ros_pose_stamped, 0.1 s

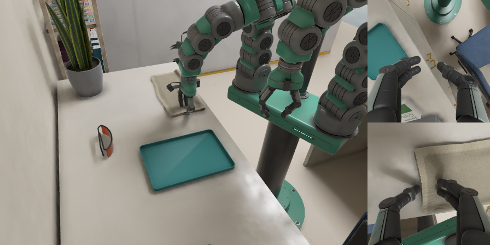R 487 -224 24, -5 -13 -99, -38 -91 14, 32, tips 0 -25 145, 12 24 147, -12 24 147. L 464 141 191, 1 -1 -100, -59 81 -2, 32, tips 0 25 145, 12 -24 146, -12 -24 147. Camera 1120 437 692, -53 -57 -63, -73 68 0
right_pose: {position: {x: 0.4872, y: -0.2245, z: 0.0242}, orientation: {x: 0.978, y: -0.196, z: -0.013, w: 0.067}}
right_gripper: {position: 0.0325}
right_thumb: {thumb_x: 0.0000, thumb_y: -0.0253, thumb_z: 0.1452}
right_index: {index_x: 0.0115, index_y: 0.0245, index_z: 0.1468}
right_middle: {middle_x: -0.0115, middle_y: 0.0242, middle_z: 0.1466}
left_pose: {position: {x: 0.4636, y: 0.1410, z: 0.1911}, orientation: {x: -0.308, y: 0.951, z: -0.009, w: 0.003}}
left_gripper: {position: 0.0319}
left_thumb: {thumb_x: 0.0000, thumb_y: 0.0251, thumb_z: 0.1455}
left_index: {index_x: 0.0115, index_y: -0.0241, index_z: 0.1461}
left_middle: {middle_x: -0.0115, middle_y: -0.0237, middle_z: 0.1466}

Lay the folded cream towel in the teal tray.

right_pose: {position: {x: 0.4865, y: -0.2237, z: 0.0172}, orientation: {x: 0.978, y: -0.196, z: -0.012, w: 0.067}}
right_gripper: {position: 0.0328}
right_thumb: {thumb_x: 0.0000, thumb_y: -0.0250, thumb_z: 0.1452}
right_index: {index_x: 0.0115, index_y: 0.0244, index_z: 0.1468}
right_middle: {middle_x: -0.0115, middle_y: 0.0250, middle_z: 0.1467}
left_pose: {position: {x: 0.4635, y: 0.1408, z: 0.1911}, orientation: {x: -0.308, y: 0.951, z: -0.009, w: 0.003}}
left_gripper: {position: 0.0322}
left_thumb: {thumb_x: 0.0000, thumb_y: 0.0251, thumb_z: 0.1450}
left_index: {index_x: 0.0115, index_y: -0.0244, index_z: 0.1462}
left_middle: {middle_x: -0.0115, middle_y: -0.0245, middle_z: 0.1462}
